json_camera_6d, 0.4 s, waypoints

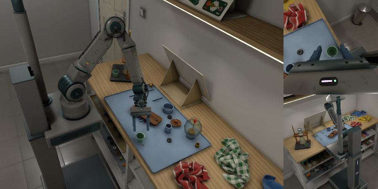R -2 189 1235, 3 100 -5, -99 2 -14, 62. Base. Camera 1024, 7 -78 -63
{"arm": {"position": [-0.002, 0.189, 1.235], "rotation": [0.138, -0.056, -0.989, -0.990, 0.024, -0.139], "gripper": 0.062}, "base": [0.000, 0.000, 0.000]}

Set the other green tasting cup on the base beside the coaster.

{"arm": {"position": [-0.009, 0.233, 1.269], "rotation": [0.139, -0.057, -0.989, -0.990, 0.023, -0.140], "gripper": 0.062}, "base": [0.000, 0.000, 0.000]}
